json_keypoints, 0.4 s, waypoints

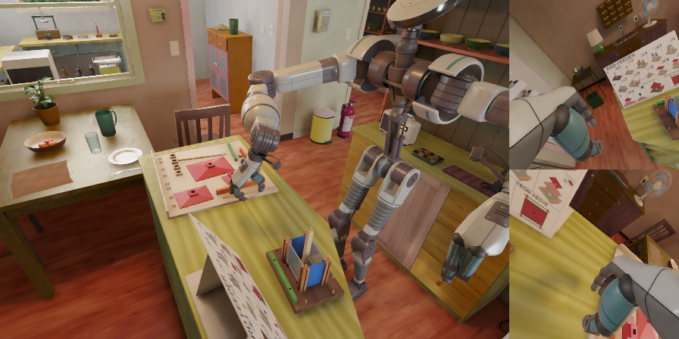R 695 -13 112, -36 -14 -92, 92 -22 -33, 53, tips 22 21 153, 30 94 155, 6 95 155. L 579 633 347, 0 0 -100, -98 -20 0, 15, tips 21 -33 153, 23 -83 155, 8 -54 93. Base. Camera 1108 766 822, -40 -72 -56, -88 47 2
{"right": {"points": [738.7, 3.7, 222.4, 661.2, -5.2, 124.1, 728.6, -21.2, 99.8], "thumb": [21.6, 20.6, 153.1], "index": [29.8, 94.2, 154.6], "middle": [5.9, 94.6, 154.6]}, "left": {"points": [578.9, 633.1, 467.4, 562.2, 629.2, 347.3, 596.6, 636.2, 347.5], "thumb": [21.4, -33.0, 153.3], "index": [23.1, -82.9, 155.0], "middle": [8.2, -53.9, 93.1]}, "base": [0.0, 0.0, 0.000]}

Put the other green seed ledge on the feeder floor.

{"right": {"points": [720.0, -71.8, 206.1, 642.1, -86.6, 108.8, 709.6, -104.0, 85.3], "thumb": [21.5, 21.0, 153.1], "index": [29.8, 94.4, 154.6], "middle": [5.9, 94.8, 154.7]}, "left": {"points": [579.1, 632.8, 467.4, 562.7, 629.1, 347.3, 596.5, 636.0, 347.4], "thumb": [21.3, -33.4, 153.3], "index": [22.8, -81.9, 154.9], "middle": [8.1, -54.0, 93.3]}, "base": [-0.1, 0.1, 0.000]}
